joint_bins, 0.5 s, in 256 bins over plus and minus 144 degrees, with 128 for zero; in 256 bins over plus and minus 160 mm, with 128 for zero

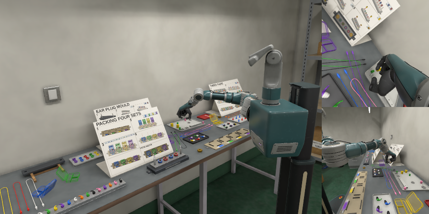R joints 109 112 -102 103 64 -63 25, 362 -618 108, -2 -8 -100, 85 -53 3, 13, tips 17 27 106, 17 67 107, 7 44 74, -10 40 66, -21 39 59. Torso joints 605. Base. Camera 542 991 668, -1 -96 -27, -100 2 -5

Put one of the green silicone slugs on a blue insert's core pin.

126 121 120 110 138 141 122 34 128 128 128 128 128 128 128 128 128 128 128 128 128 128 128 128 128 128 128
